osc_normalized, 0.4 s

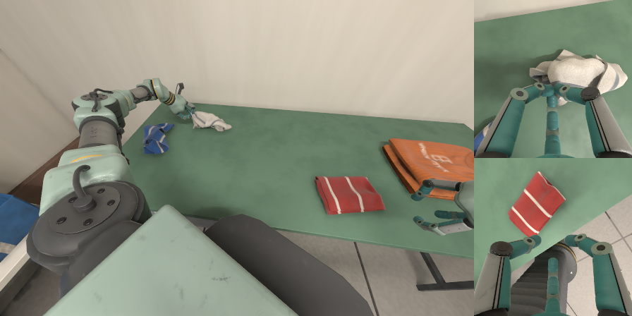R 481 -224 1005, 30 17 -94, -60 -74 -32, 45, tips 0 -30 146, 26 15 147, -26 15 147. L 554 701 886, 62 1 -79, 52 -75 40, 0, tips 0 10 144, 5 -4 142, -5 -4 142. Base. Head 36 48. Camera 89 48 1367, 54 39 -75, 59 -81 0

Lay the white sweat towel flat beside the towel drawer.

[0.000, 0.000, 0.000, 0.000, 0.000, 0.000, 0.37, 0.000, 0.000, 0.000, 0.000, 0.000, 0.000, 0.000, 0.000, 0.000, -0.012, -0.016, 0.056, 0.000, 0.000, 0.000, 0.59, 0.000, 0.000, 0.000, 0.000, 0.000, 0.000, 0.000, 0.000, 0.000, 0.000, 0.000, 0.000, 0.000, 0.000]
